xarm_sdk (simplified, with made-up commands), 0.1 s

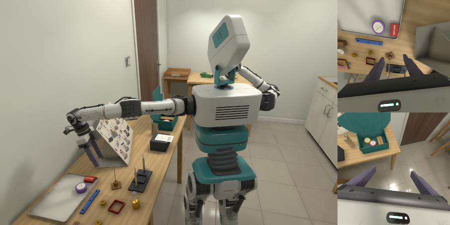R 513 -111 293, 40 40 -82, 71 -71 0, 128. L -31 677 149, -7 -27 -96, 100 -6 -5, 69. Base. Camera -926 415 810, 90 -11 -42, -12 -99 -1
right.set_servo_cartesian([513.0, -110.7, 293.1, -179.9, -34.8, 44.9])
right.set_gripper_position(850)
left.set_servo_cartesian([-30.7, 676.8, 148.8, -177.0, 16.0, 87.2])
left.set_gripper_position(456)
base.move(0.0, 0.0, 0.0)

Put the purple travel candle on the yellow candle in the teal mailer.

right.set_servo_cartesian([512.9, -110.7, 293.0, -180.0, -34.8, 44.9])
left.set_servo_cartesian([-53.5, 725.6, 108.2, -175.6, 3.3, 94.4])
